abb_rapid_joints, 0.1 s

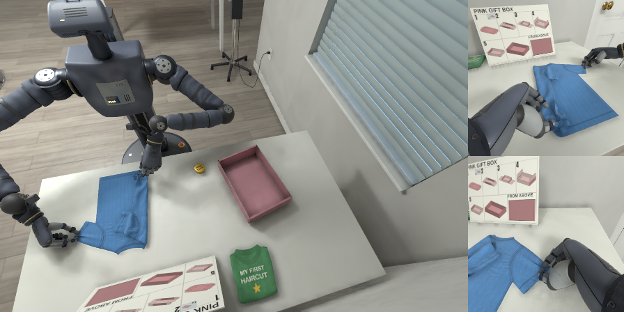R joints 80 59 -99 89 99 -18 39, 637 -230 792, 8 67 -74, 100 -8 3, 0, tips 18 36 123, 16 57 125, 7 44 73, -9 41 65, -21 39 59. L joints 55 47 -64 136 39 -71 93, 442 40 846, 0 -54 -84, -100 1 -1, 14, tips 15 -26 124, 15 -67 125, 7 -44 74, -10 -40 66, -21 -39 59. Torso joints 550. Base. Camera 955 269 1677, -50 18 -85, 27 96 5
T_ROB_R: MoveAbsJ [80.1,59.0,-98.6,88.9,98.8,-18.4,38.8], vmax, fine, tool0;
T_ROB_R: g_MoveTo 0.0;
T_ROB_R: Set_thumb [17.6,35.8,123.4];
T_ROB_R: Set_index [16.2,57.2,124.9];
T_ROB_R: Set_middle [6.5,43.7,72.9];
T_ROB_R: Set_ring [-9.5,40.7,64.6];
T_ROB_R: Set_little [-21.1,39.2,58.8];
T_ROB_L: MoveAbsJ [55.1,46.6,-63.6,135.5,39.1,-71.0,92.7], vmax, fine, tool0;
T_ROB_L: g_MoveTo 14.4;
T_ROB_L: Set_thumb [14.5,-26.1,124.2];
T_ROB_L: Set_index [15.1,-67.3,125.4];
T_ROB_L: Set_middle [6.5,-43.7,74.0];
T_ROB_L: Set_ring [-9.9,-39.9,66.4];
T_ROB_L: Set_little [-21.2,-38.7,59.2];
Set_torso [550.3];
Set_base [0.0,0.0,0.0];

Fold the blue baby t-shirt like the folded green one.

T_ROB_R: MoveAbsJ [79.8,58.8,-98.7,88.6,98.8,-18.3,38.7], vmax, fine, tool0;
T_ROB_R: g_MoveTo 1.6;
T_ROB_R: Set_thumb [14.8,33.6,124.5];
T_ROB_R: Set_index [15.3,57.4,125.2];
T_ROB_R: Set_ring [-9.5,40.7,63.8];
T_ROB_R: Set_little [-20.9,39.2,59.0];
T_ROB_L: MoveAbsJ [52.6,48.1,-63.4,137.3,37.3,-68.9,93.8], vmax, fine, tool0;
T_ROB_L: g_MoveTo 14.5;
T_ROB_L: Set_thumb [14.7,-26.0,124.2];
T_ROB_L: Set_index [14.9,-67.2,125.4];
T_ROB_L: Set_middle [6.5,-43.0,73.4];
T_ROB_L: Set_ring [-9.2,-40.0,66.0];
T_ROB_L: Set_little [-20.9,-38.7,59.2];
